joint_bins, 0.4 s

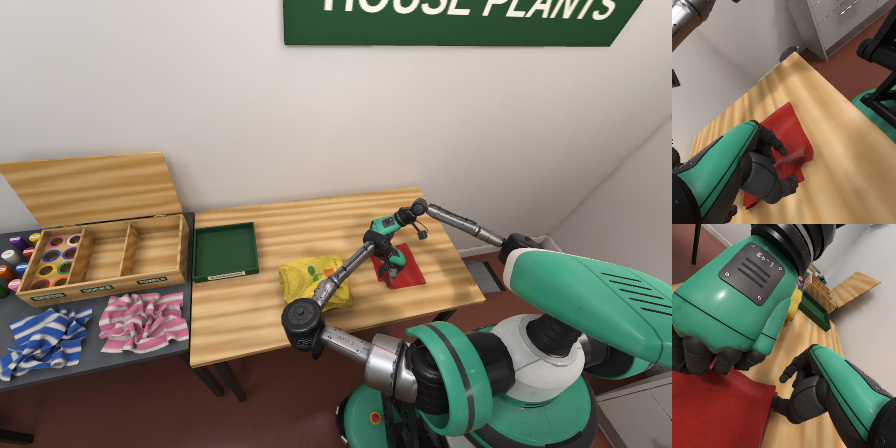R joints 76 12 -73 63 95 -59 -48, 556 92 55, 2 9 -100, 5 99 9, 11, tips 15 28 125, 15 65 126, 7 43 74, -10 41 66, -22 39 60. L joints 71 51 -75 109 89 -64 -35, 435 90 51, 0 11 -99, -5 99 11, 20, tips 15 -23 124, 15 -71 125, 6 -44 74, -10 -40 66, -22 -39 59. Torso joints 233. Base. Camera -32 499 971, 60 -24 -76, -26 -96 10

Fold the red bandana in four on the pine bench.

128 128 128 128 128 128 128 29 128 128 128 128 128 128 128 128 128 128 128 128 128 128 128 136 126 125 124 121 111 131 53 128 128 128 128 128 128 128 128 128 128 128 128 128 128 128 128 128 128 128
